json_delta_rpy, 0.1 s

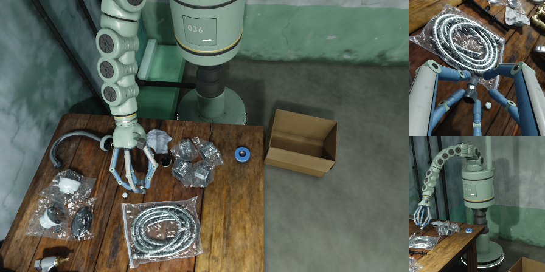R 721 -64 87, 60 18 -78, 1 -98 -21, 42, tips 0 -27 191, 26 -8 191, 16 22 191, -17 23 191, -26 -9 192. Camera 930 219 833, -48 -14 -87, -21 98 -4

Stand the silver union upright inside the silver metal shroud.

{"arm": {"position": {"x": 0.8, "y": 0.2, "z": 2.1}, "rotation": {"roll": 1.4, "pitch": 2.1, "yaw": -2.9}, "grip": 0.16, "thumb": {"thumb_x": 0.0, "thumb_y": 2.2, "thumb_z": 0.0}, "index": {"index_x": -3.1, "index_y": 0.0, "index_z": -1.0}, "middle": {"middle_x": -2.1, "middle_y": -1.1, "middle_z": -1.0}, "ring": {"ring_x": 0.8, "ring_y": -1.7, "ring_z": -1.0}, "little": {"little_x": 2.0, "little_y": 0.0, "little_z": -1.0}}}
